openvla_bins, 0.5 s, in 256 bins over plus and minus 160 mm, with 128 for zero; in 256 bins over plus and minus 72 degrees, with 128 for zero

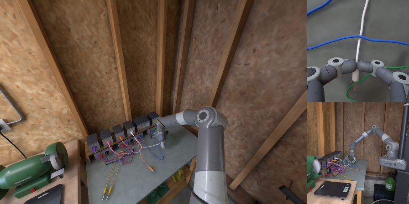R 70 382 951, 4 80 60, -27 -57 78, 0, tips 0 -14 158, 30 107 170, 0 8 160, -30 106 170. Base. Camera 847, 0 -87 -50

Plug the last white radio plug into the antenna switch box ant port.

129 92 97 127 93 110 0 128 130 127 128 122 132 128 125 126 128 124 130 128 128 128
